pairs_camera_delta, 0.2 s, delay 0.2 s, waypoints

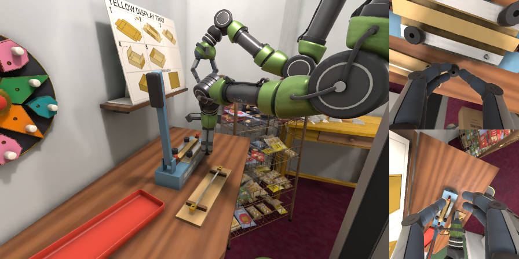R 42 -217 838, -2 94 35, 99 -2 11, 30, tips 0 -24 146, 12 23 147, -12 23 147. L 49 71 713, -3 95 31, 16 -30 94, 14, tips 0 17 145, 12 -14 146, -12 -14 146. Base. Camera 382, 2 -94 -35

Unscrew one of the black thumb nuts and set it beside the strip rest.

R: position x=+0 y=+0 z=+1 grip=+1 thumb thumb_x=+0 thumb_y=+0 thumb_z=+0 index index_x=+0 index_y=+0 index_z=+0 middle middle_x=+0 middle_y=+0 middle_z=+0 | L: position x=-9 y=+38 z=+6 rotation rx=-0.5 ry=+2.7 rz=+1.1 grip=-14 thumb thumb_x=+0 thumb_y=-9 thumb_z=-3 index index_x=+0 index_y=+6 index_z=-2 middle middle_x=+0 middle_y=+6 middle_z=-2 | base forward=-1 left=+0 turn_left=+0.0
